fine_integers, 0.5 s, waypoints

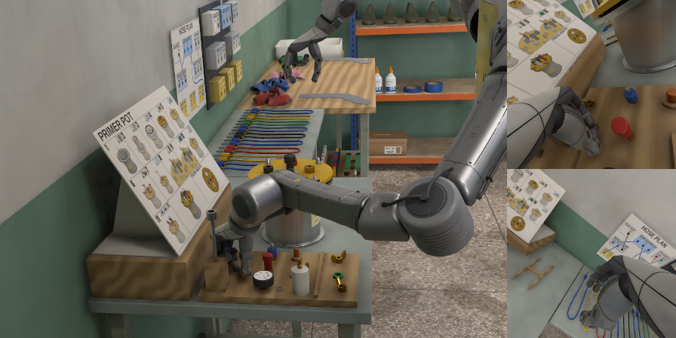R 562 -371 302, 0 0 -100, 100 1 0, 44, tips 14 20 134, 26 81 135, 7 81 136, -11 44 71. L 650 272 20, 0 0 -100, -71 70 0, 0, tips 18 -38 122, 19 -62 123, 7 -47 74, -11 -44 65. Base. Camera 365 1463 687, 18 -92 -34, -98 -17 -6
56232,-37129,30235,22030,22354,57,4448,1362,2042,13410,2567,8112,13517,657,8109,13559,-1077,4381,7086,65010,27162,1956,-12150,28926,45,0,1767,-3846,12218,1909,-6194,12340,717,-4709,7352,-1066,-4369,6523,0,0,0

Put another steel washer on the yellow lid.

56234,-37131,30237,22026,22349,45,4455,1379,2061,13408,2560,8139,13509,655,8115,13555,-1077,4371,7061,64018,26436,5187,-12163,28947,92,0,1817,-4310,12047,1908,-5844,12283,721,-4778,7181,-1070,-4560,6286,-4,3,-2
